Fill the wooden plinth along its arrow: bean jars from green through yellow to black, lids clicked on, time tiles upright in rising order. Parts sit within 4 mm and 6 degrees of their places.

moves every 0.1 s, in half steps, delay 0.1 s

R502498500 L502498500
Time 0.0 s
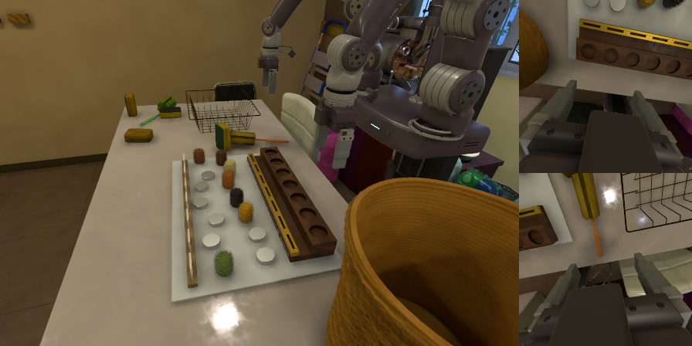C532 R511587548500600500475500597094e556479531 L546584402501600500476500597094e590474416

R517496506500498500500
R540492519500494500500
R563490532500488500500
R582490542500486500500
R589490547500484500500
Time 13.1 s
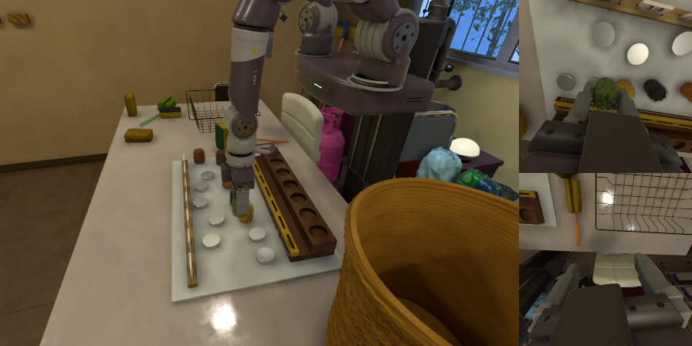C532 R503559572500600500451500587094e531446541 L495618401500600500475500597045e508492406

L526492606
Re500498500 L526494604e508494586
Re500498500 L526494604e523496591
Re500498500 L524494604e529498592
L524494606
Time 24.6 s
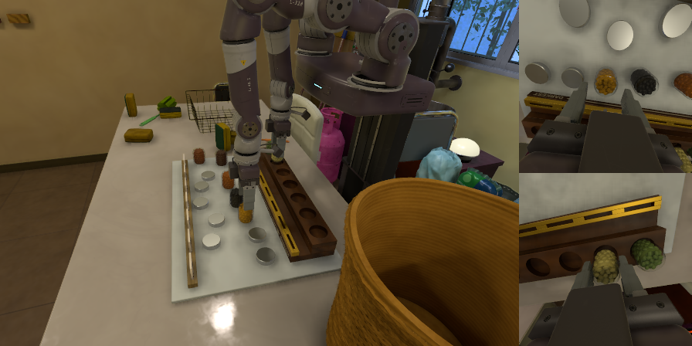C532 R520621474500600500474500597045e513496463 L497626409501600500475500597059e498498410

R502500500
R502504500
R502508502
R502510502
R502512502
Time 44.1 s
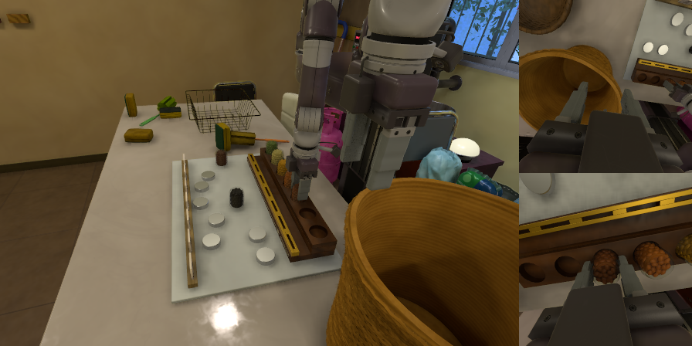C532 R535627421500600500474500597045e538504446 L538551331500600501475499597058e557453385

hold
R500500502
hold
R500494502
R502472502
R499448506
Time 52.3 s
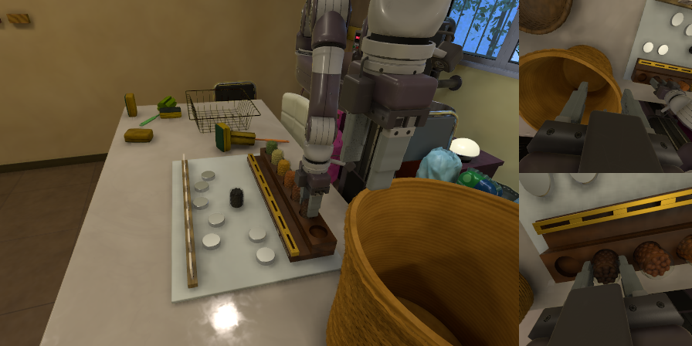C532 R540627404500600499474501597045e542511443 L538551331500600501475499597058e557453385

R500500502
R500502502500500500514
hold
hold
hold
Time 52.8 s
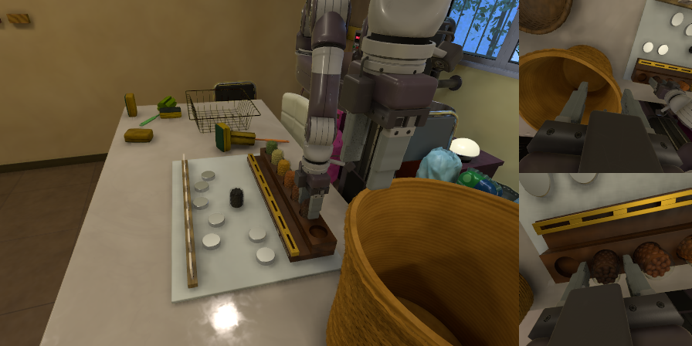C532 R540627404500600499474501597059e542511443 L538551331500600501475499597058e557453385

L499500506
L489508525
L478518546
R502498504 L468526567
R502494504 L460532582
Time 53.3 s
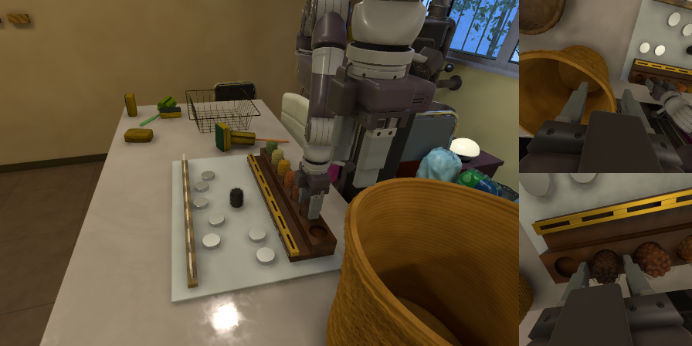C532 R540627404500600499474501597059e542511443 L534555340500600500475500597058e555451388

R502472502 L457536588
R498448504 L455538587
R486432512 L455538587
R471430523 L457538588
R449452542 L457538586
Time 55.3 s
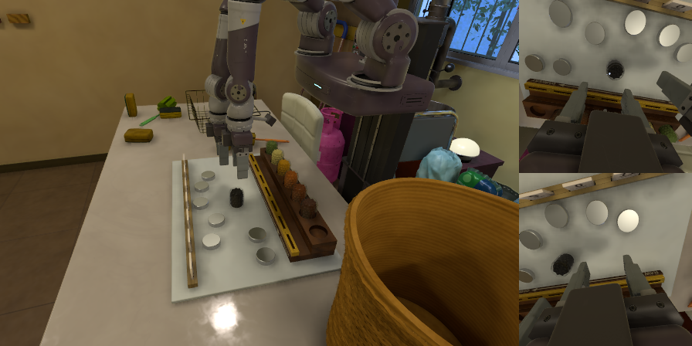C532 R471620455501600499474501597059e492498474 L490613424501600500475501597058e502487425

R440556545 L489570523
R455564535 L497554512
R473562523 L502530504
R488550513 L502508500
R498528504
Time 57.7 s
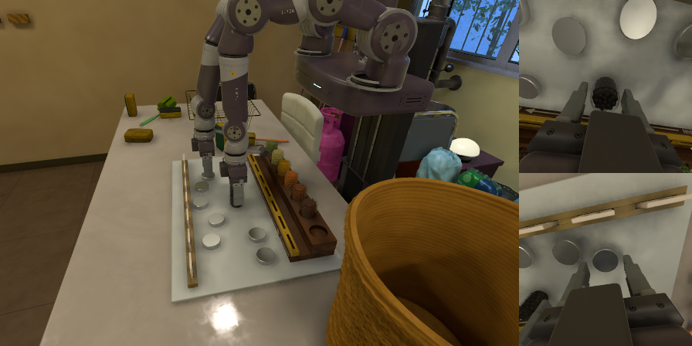C532 R460637463500600499474501597059e484515480 L489636426501600500475500597058e496509427

hold
L502498500500500500485
hold
hold
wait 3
L502494500500500500490
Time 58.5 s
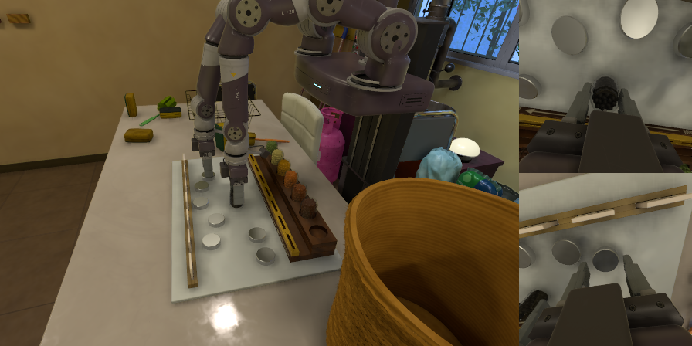C532 R460637463500600499474501597059e484515480 L489636426501600500475500597045e496509427

L504470498500500500490
L509442495500500500490
L524422487
L539414477
R502498500 L557422465
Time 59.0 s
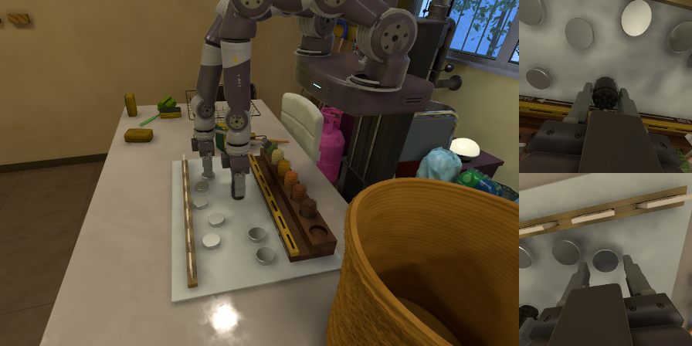C532 R460637463500600499474501597059e484515480 L492623424500600500475500597045e500494424

L568434452
L577452447
L583462444
L586474442
L590482440
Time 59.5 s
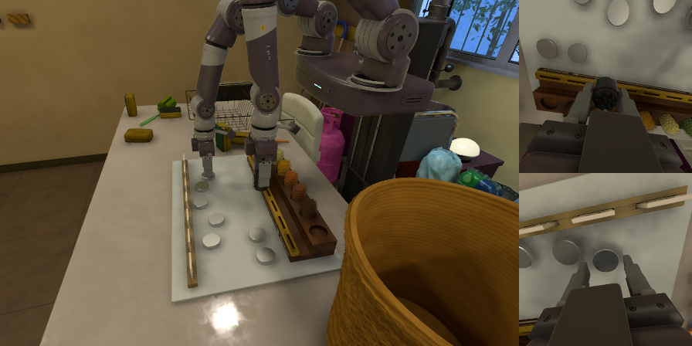C532 R460637463500600499474501597059e484515480 L511609410500600501475499597045e511481407

L590488440
L588494440
L588504440
L587516444
L574538453
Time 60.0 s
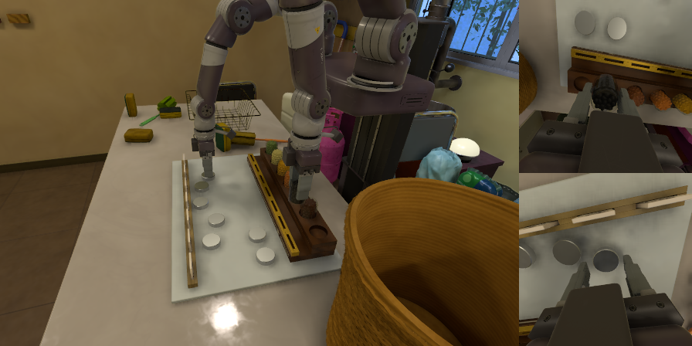C532 R460637463500600499474501597059e484515480 L534608394500600502475498597045e528482382

L555556464
L533558480
L515548494
L504526502
L502506504
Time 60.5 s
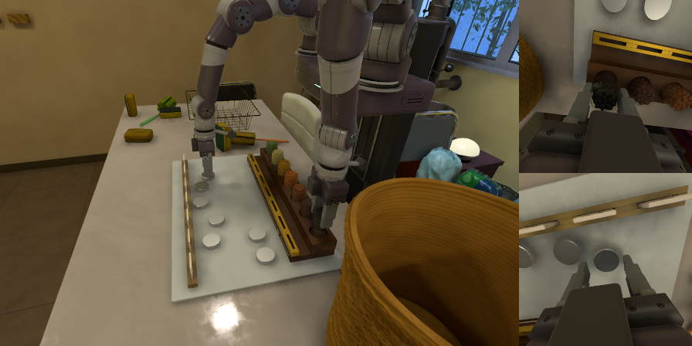C532 R460637463500600499474501597059e484516480 L544621387501600501475499597045e533497371

Le488510478
Le489506476
hold
hold
L502502502
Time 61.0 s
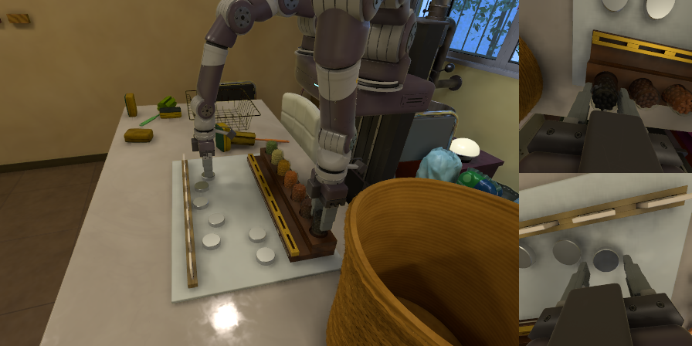C532 R460637463500600499474501597059e484516480 L544622387501600501475499597045e533497370

L500506502
L500510502
L502512502
L502512502
L502512502
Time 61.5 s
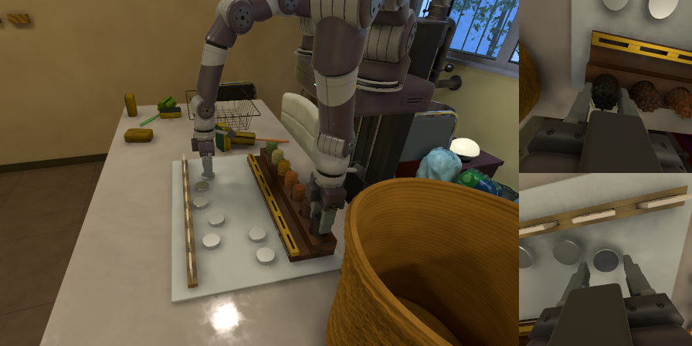C532 R460637463500600499474501597059e484516480 L544625387501600501475499597045e532501369

L502506504
hold
L502498502
hold
R502502502 L502498502
R502516502 L502500502
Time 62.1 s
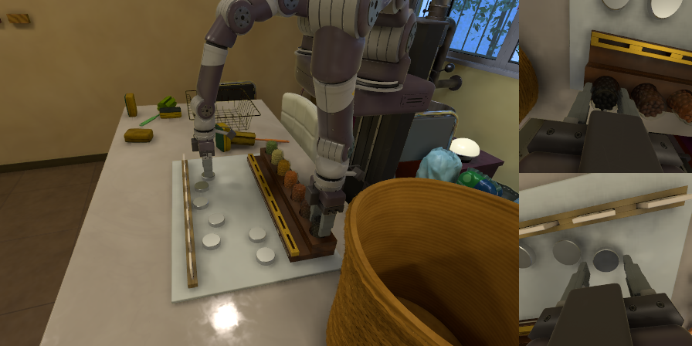C532 R460637463500600499474501597059e484516480 L544626387501600501475499597045e532502369

R502530504 L502502502500500500514
R502526504
R502516502
hold
R502500502
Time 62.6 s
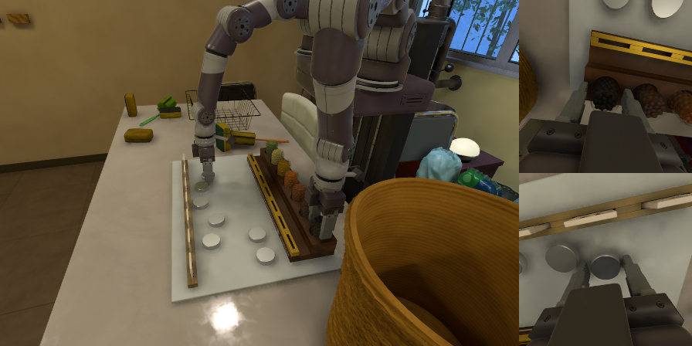C532 R460643463500600499474501597059e484521480 L544627387501600501475499597059e532503369

hold
R502498502500500500487
hold
hold
hold
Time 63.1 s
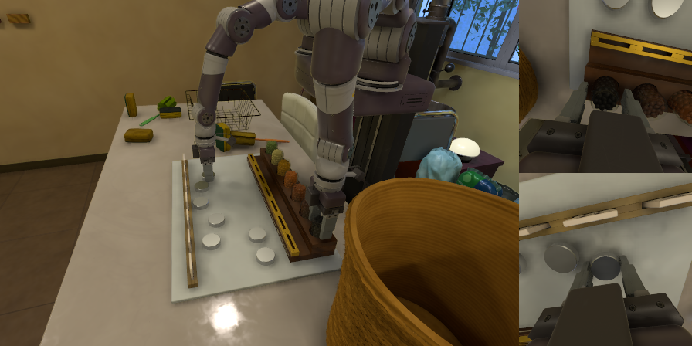C532 R460643463500600499474500597048e484521480 L544627387501600501475499597059e532503369

R502494502500500500490 L502494502
R503470504500500500490 L500470502
R509444507500500500490 L494442503
R524426515 L475424503
R542420523500500500500 L453424502
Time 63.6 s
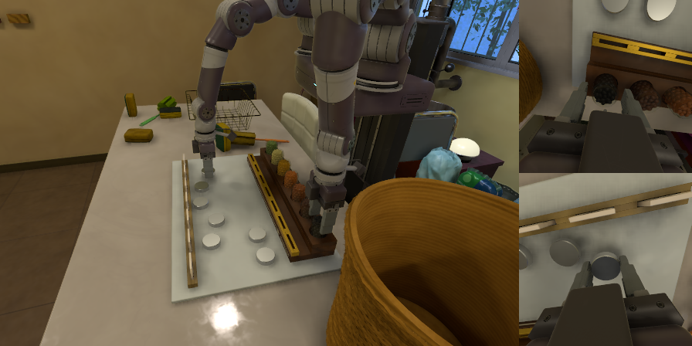C532 R461634464499600499474500597048e485510480 L543618387501600501475499597059e532491373

R559426531 L425448501
R572436539 L403478500
R582454542 L393498499
R587466545 L391504499
R591476547 L393508499
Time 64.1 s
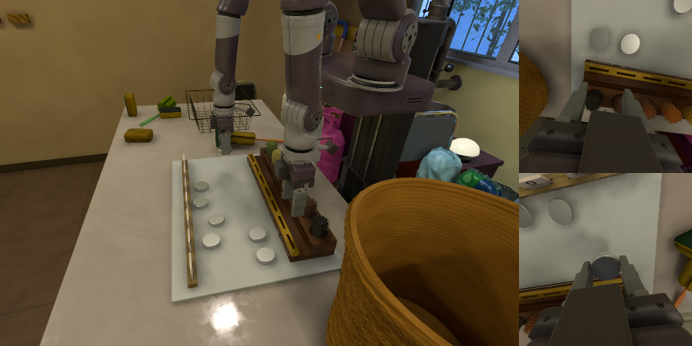C532 R479618473499600499474500597048e492491483 L519610386501600501475500597059e519483388

R595484548 L395514499
R595490548 L397520500
R593494547 L397528500
R589500547 L401540500
R580506542e530514502 L407552501e475538509
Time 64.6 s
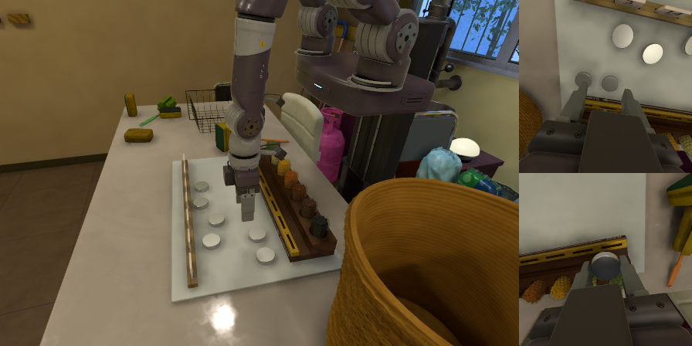C532 R504614486499600500474500597048e499488482 L491617386502600501475500597059e507494395

R561510530 L425564501
R544512521 L443574501
R523508511 L468566500
L486554502
L496532503
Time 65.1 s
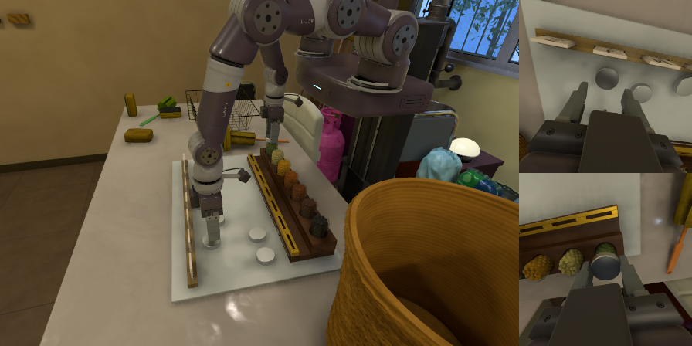C532 R516617492499600500474500597048e503492481 L476634385502600501475500597059e501514397

hold
hold
hold
hold
hold
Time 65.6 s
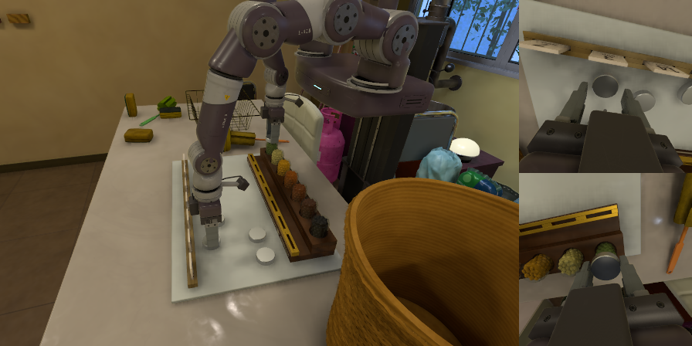C532 R516617492499600500474500597048e503492481 L475637386501600501475500597059e501515397

R502504502
R502510504
R502514504
R502516502
R502518500
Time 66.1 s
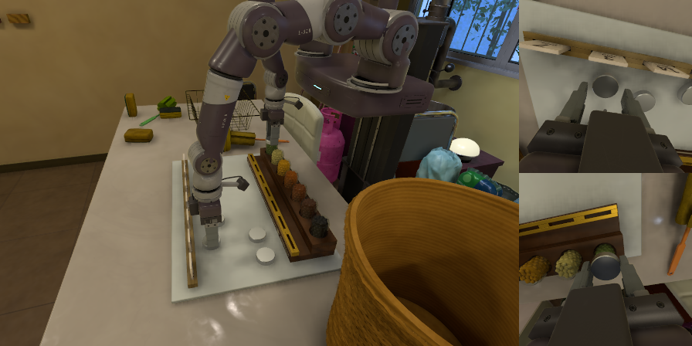C532 R516620492500600500474500597048e502495481 L475637386501600501475500597059e501515397

R502520500
R502520500
R502524500
R502526500
hold
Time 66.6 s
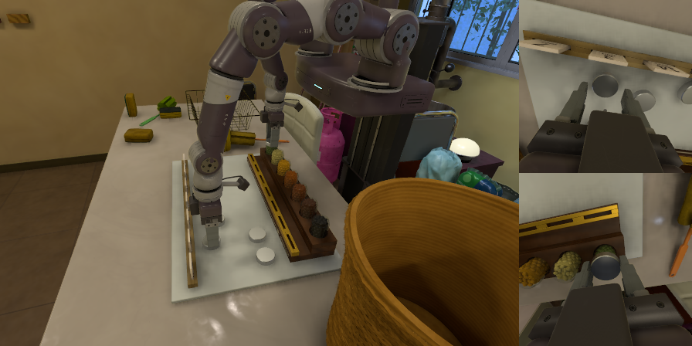C532 R516621492499600500474500597048e502496481 L476637386501600501475500597059e500515397

hold
R502512500 L500498500
R502500500
R502496500
R502492500
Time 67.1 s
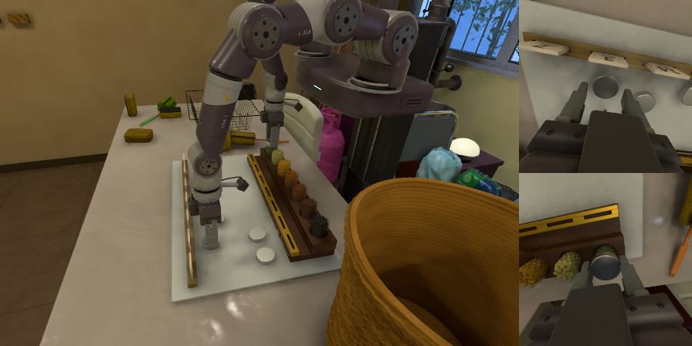C532 R516621492499600500474500597048e502496481 L475637385501600501475500597059e501516397

hold
R502496502
hold
hold
R502502502 L500518502
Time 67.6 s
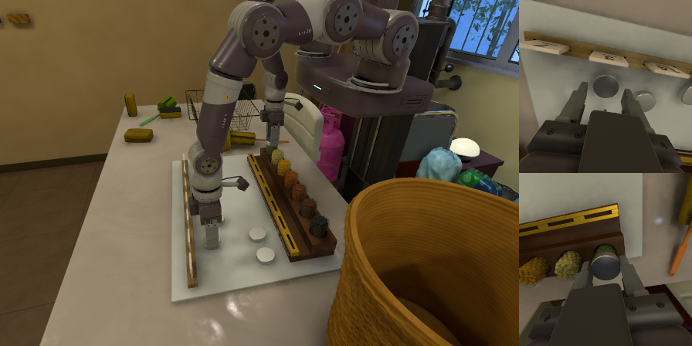C532 R516620492499600500474500597048e502495481 L475637385501600501475500597059e501515397

R502506502500500500512 L500534502
L500528502
L500514502
L502504502
hold
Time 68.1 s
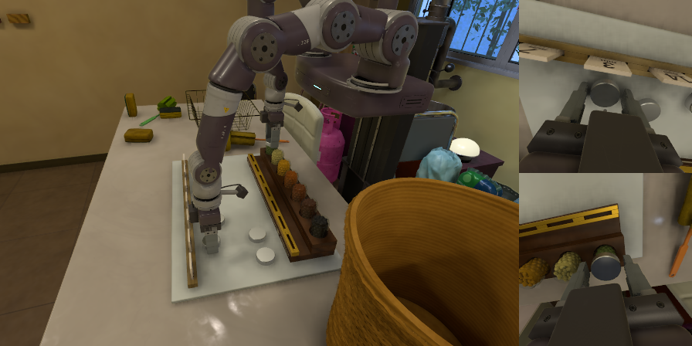C532 R516621492499600500474500597060e502496481 L475643385501600501475500597059e500521397

L502498500
L502500500500500502487
hold
hold
hold
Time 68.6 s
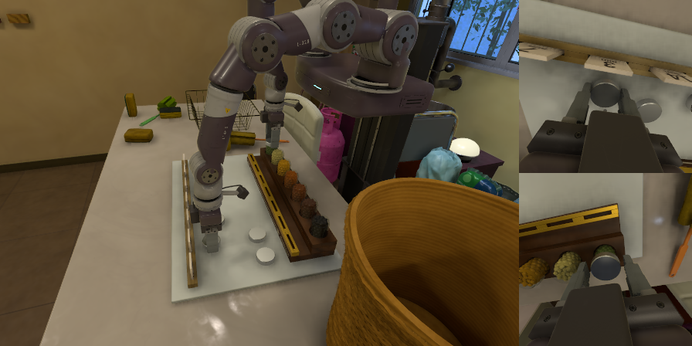C532 R516621492499600500474500597060e502496481 L475643385500600501475500597047e500521396

R502496500 L502492502498500500490
R498474498 L505468505498500500490
R489454493 L513440508500500500490
R463458473 L530420518
R439474452 L549414530
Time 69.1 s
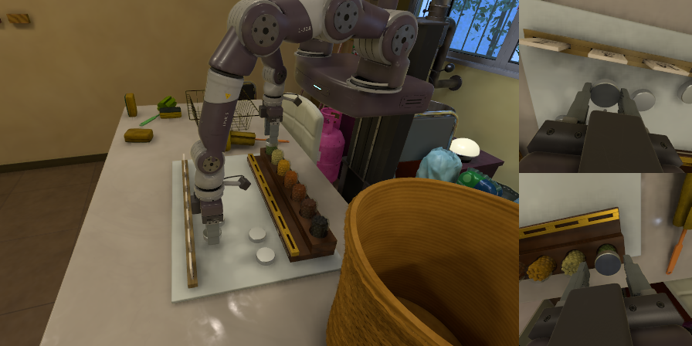C532 R512614489499600500474500597060e503487482 L478632387500600500475500597047e501509397

R424488443 L565426542
R419498438 L579440550
R419504440 L586458555
R419506438 L594468558
R421508438 L598478558
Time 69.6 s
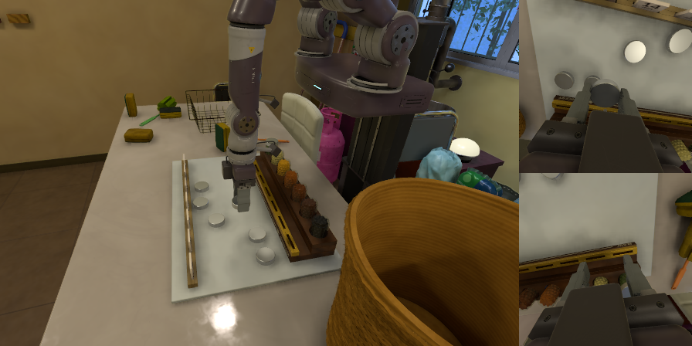C532 R492613474500600500474500597060e500486481 L496617399500600500475500597047e506492402

R423512438 L598486560
R423516440 L598492560
R422522442 L596494560
R426534445 L592498557
R430544447 L584502552
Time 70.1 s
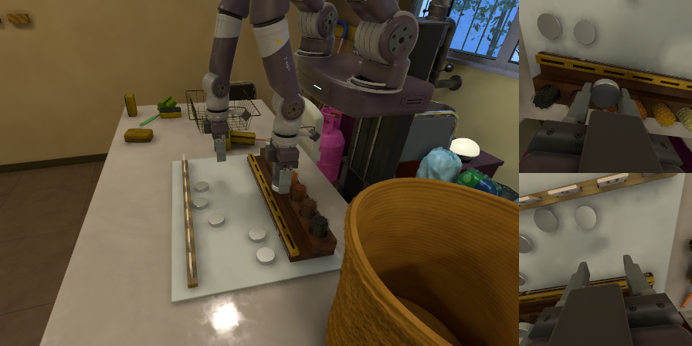C532 R468620455501600500474500597060e492500475 L525614416500600500475500597047e507489412

R441556455 L566510540
R456564464 L545514528
R474560479 L523510513
R489550491
R498528498 L504498502
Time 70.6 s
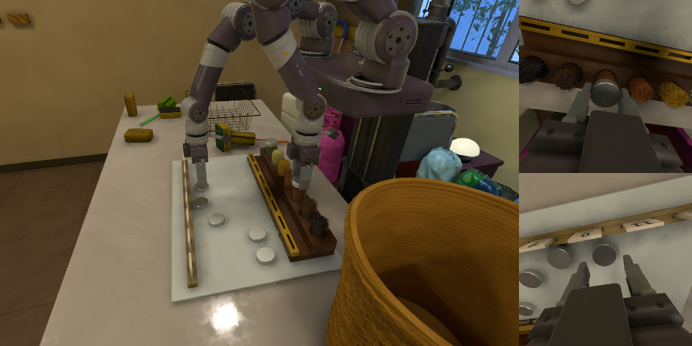C532 R457635446501600500474500597060e488521472 L535617422501600500475500597047e506496417

hold
R504500502
R502500502
L500500500
L502506500
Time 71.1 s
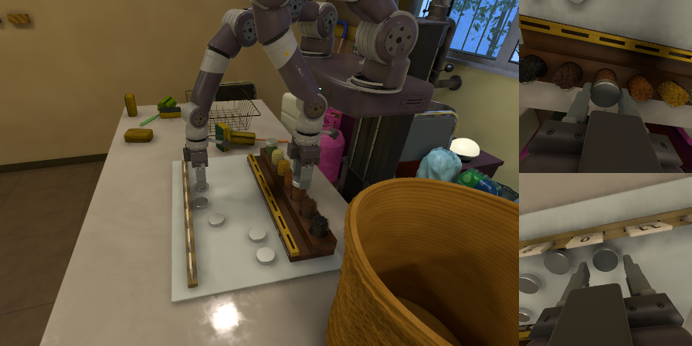C532 R457637446500600500474500597060e488522472 L535617422501600500475500597047e506496417

L502510502
L502514502
L502516502
L502516502
L502518502
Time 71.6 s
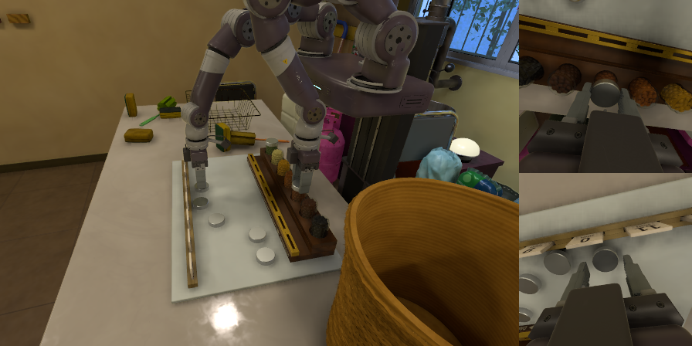C532 R457637446500600499474500597060e488522472 L535621422501600500475500597047e504501417

L502518502
L502522502
hold
hold
L502510502
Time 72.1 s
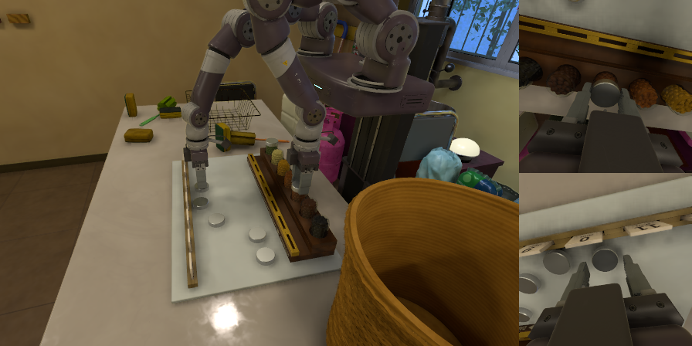C532 R457637446500600499474500597060e488523472 L535621422500600500475500597047e504501416

L502498502
L502494502
L504492502
hold
hold
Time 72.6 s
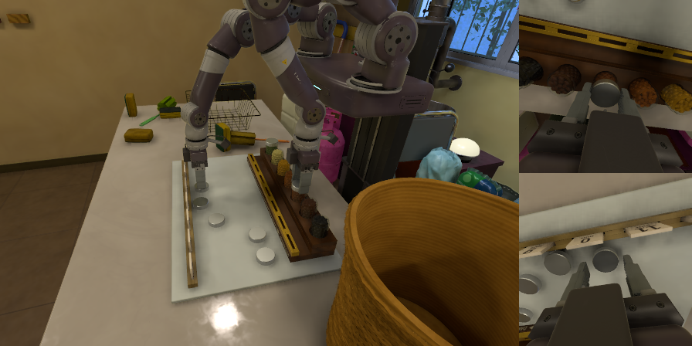C532 R457637446500600499474500597060e488522472 L535620422501600500475500597047e505500417

hold
hold
R502516502 L500502500
R502532502 L500504502500500500512
R500528500 L502502502
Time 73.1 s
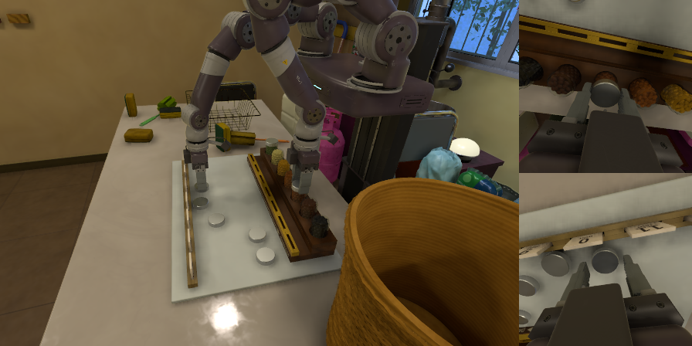C532 R457640446500600500474500597060e488526472 L535621422501600500475500597056e505501417

R500516500
hold
R504500502
hold
R502498502500500500487
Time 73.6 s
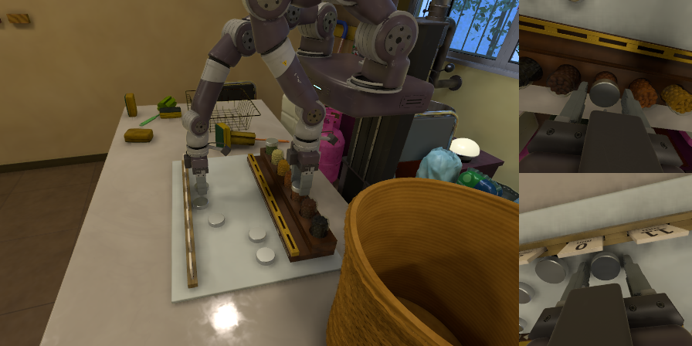C532 R457643446500600499474500597060e489528472 L535621422501600500475500597059e505501417

hold
hold
R502500500500500500497
R502494502498500500490 L502494500
R506470503498500500490 L498472498
